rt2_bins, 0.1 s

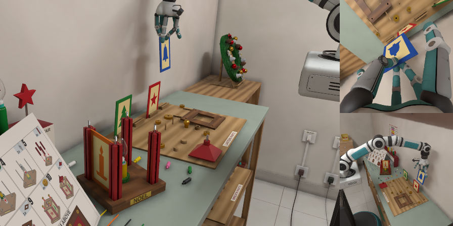R 749 -231 354, 6 0 -100, 100 1 6, 1, tips 0 -5 145, 89 -29 145, 5 8 148, -6 8 148, -95 -31 143. Base. Camera 155 1086 526, 36 -87 -34, -91 -40 6

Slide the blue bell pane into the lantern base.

0 128 128 129 128 128 128 226 128 128 128 128 128 128 128 128 128 128 128 128 128 128 128 128 128 128
